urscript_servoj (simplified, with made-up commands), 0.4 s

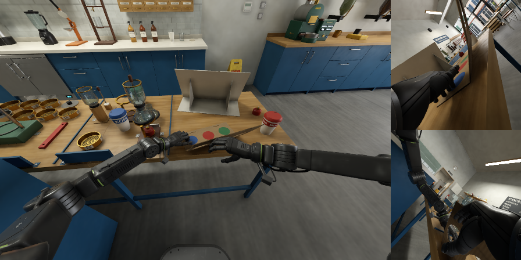R joints 96 69 -120 129 -149 -10 -137, 410 -81 933, 22 60 -77, 27 72 64, 54, tips 13 6 105, 18 73 105, 3 73 105, -10 73 102, -23 74 92. L joints 41 38 -59 92 59 -22 -12, 580 66 788, 36 -30 -88, -55 69 -47, 0, tips 54 -80 67, 19 -67 88, 4 -72 93, -11 -66 89, -26 -58 77. Torso joints 655. Base. Head 0 44. Camera 132 -1 1329, 72 0 -69, 0 -100 0
right: servoj([1.6831, 1.1965, -2.1026, 2.2550, -2.5988, -0.1669, -2.3938])
right: rq_move(85)
right: set_thumb([0.013, 0.006, 0.105])
right: set_index([0.018, 0.073, 0.105])
right: set_middle([0.003, 0.073, 0.105])
right: set_ring([-0.010, 0.073, 0.102])
right: set_little([-0.023, 0.074, 0.092])
left: servoj([0.7147, 0.6717, -1.0383, 1.6101, 1.0318, -0.3896, -0.2042])
left: rq_move(255)
left: set_thumb([0.054, -0.080, 0.067])
left: set_index([0.019, -0.067, 0.088])
left: set_middle([0.004, -0.072, 0.093])
left: set_ring([-0.011, -0.066, 0.089])
left: set_little([-0.026, -0.058, 0.077])
set_torso([0.655])
set_base([0.000, 0.000, 0.0000])
set_head([0.0007, 0.7668])

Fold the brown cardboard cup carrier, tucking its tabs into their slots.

right: servoj([1.9574, 0.9322, -2.1946, 2.0696, -2.5025, -0.1014, -2.1763])
right: rq_move(83)
right: set_index([0.018, 0.072, 0.105])
right: set_ring([-0.011, 0.073, 0.102])
left: servoj([0.7192, 0.6656, -1.0479, 1.5948, 1.0388, -0.3986, -0.2102])
left: set_middle([0.004, -0.067, 0.096])
left: set_ring([-0.011, -0.066, 0.090])
set_base([0.000, 0.000, -0.0001])
set_head([0.0019, 0.7666])
